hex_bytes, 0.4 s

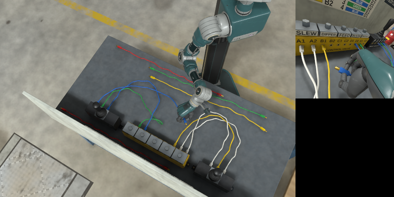R 71 1662 533, -4 96 -29, -95 -12 -28, 0, tips 19 35 106, 19 56 107, 6 45 63, -10 42 56, -22 41 51. Base. Camera 1760, -8 92 38, 100 9 0

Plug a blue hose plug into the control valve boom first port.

698B2F85568076EB3AFFF800800800800800800800800800800800800800800800800800800
